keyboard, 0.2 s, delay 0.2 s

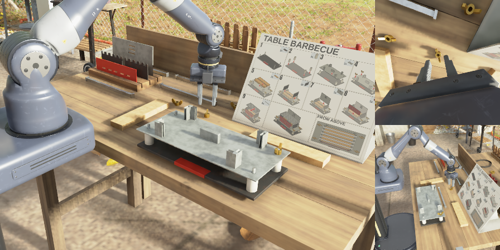R 73 524 1218, 0 100 0, 99 0 -12, 34. Base. Camera 582, 1 45 89, 100 -2 0

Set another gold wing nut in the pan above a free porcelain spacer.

> f8 s1 x4
